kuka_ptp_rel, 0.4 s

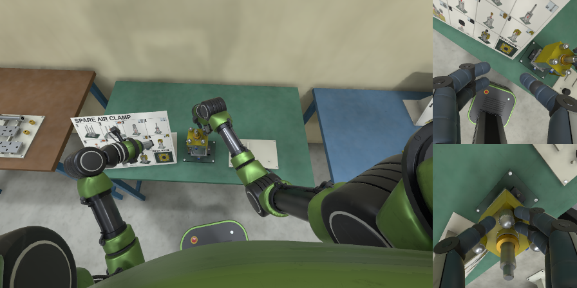R joints -17 13 85 13 -60 160, 585 -42 190, 0 0 -100, -82 -57 0, 24, tips 0 -21 146, 12 21 146, -12 20 147. L joints 12 -14 136 45 -92 103, 442 203 341, 40 -2 -92, 29 -95 14, 39, tips 0 29 146, 12 -27 146, -12 -28 146. Torso joints 816. Base. Camera 95 -11 1001, 44 -8 -89, -19 -98 0

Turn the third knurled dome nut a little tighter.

R: PTP_REL {A1 2.35, A2 1.28, A3 -1.97, A4 11.98, A5 -5.21, A6 -19.66}
R: GRIP(24.6)
L: GRIP(39.9)
